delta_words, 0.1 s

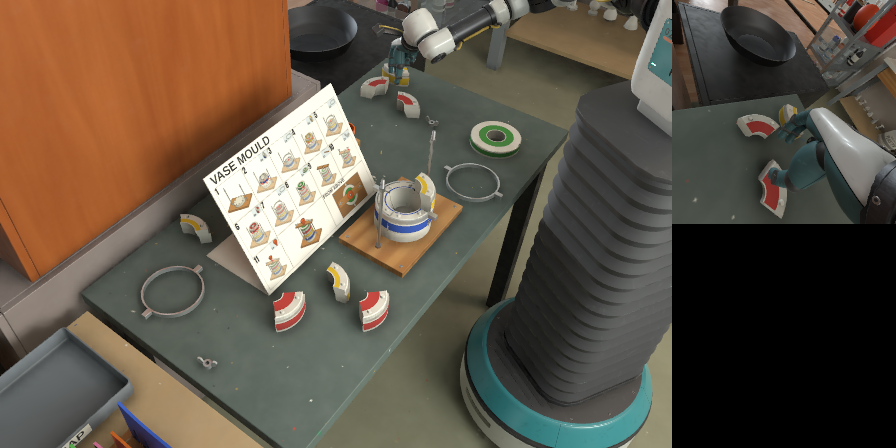R 173 1046 1588, -10 99 -8, -7 7 99, 46, tips 15 16 124, 23 76 125, 7 77 125, -10 40 66, -22 39 59. Base. Camera 1148, 0 72 69, 100 0 0

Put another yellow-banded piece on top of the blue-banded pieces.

R right 15 down 5 away 64 tipaway 3 cw 14 tipleft 5t500500500i500500500m500500500r500500500l500500499 B500500500
